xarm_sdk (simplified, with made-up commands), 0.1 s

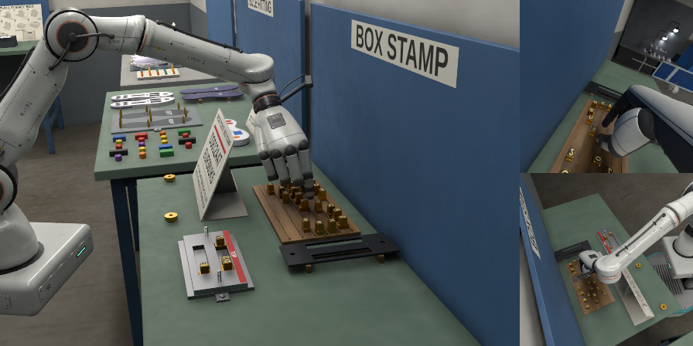R 716 177 70, 27 2 -96, 27 -96 6, 6, tips 21 47 176, 22 86 179, 9 62 106, -14 57 94, -30 55 84. Base. Camera 810 -1025 563, -15 92 -35, 99 15 -4
arm.set_servo_cartesian([715.6, 176.8, 70.5, 176.6, -15.2, 16.4])
arm.set_gripper_position(38)
arm.move_thumb(21.3, 46.5, 176.3)
arm.move_index(22.1, 86.0, 178.5)
arm.move_middle(9.0, 61.9, 105.5)
arm.move_ring(-14.1, 57.1, 93.7)
arm.move_little(-30.1, 55.2, 84.3)
base.move(0.0, 0.0, 0.0)

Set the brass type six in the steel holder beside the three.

arm.set_servo_cartesian([717.6, 179.0, 69.5, 176.5, -16.2, 17.5])
arm.move_thumb(21.2, 46.4, 176.3)
arm.move_index(21.7, 86.5, 178.4)
arm.move_middle(8.9, 61.8, 105.5)
arm.move_ring(-14.2, 57.8, 92.9)
arm.move_little(-29.8, 55.1, 84.4)
base.move(-0.1, -0.1, 0.0)
